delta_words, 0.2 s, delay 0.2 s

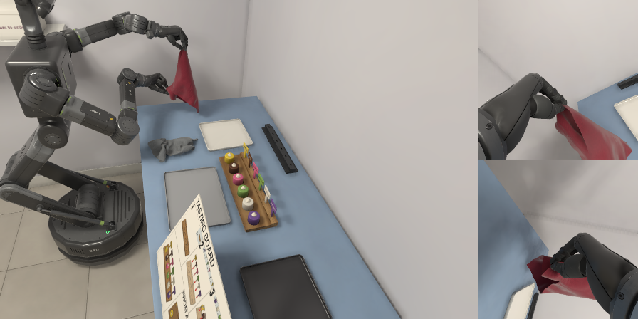R -315 806 1431, 83 55 -4, 9 -6 99, 0, tips 17 42 125, 24 49 125, 6 47 125, -10 43 56, -22 42 51. L -218 569 1426, 48 85 20, -79 52 -33, 0, tips 13 -41 125, 24 -47 125, 6 -51 126, -11 -43 56, -22 -42 51. Base. Camera 1770, 5 66 75, 100 -7 0

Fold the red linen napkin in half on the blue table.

R left 26 up 35 near 30 tipaway 6 ccw 4 tipleft 10 open 1t502534481i493482491m498485490r500500500l501500500 L right 17 down 5 near 13 tipnear 2 ccw 3 tipleft 3t507463480i494514493m498519489r500500500l501501501 B500500500
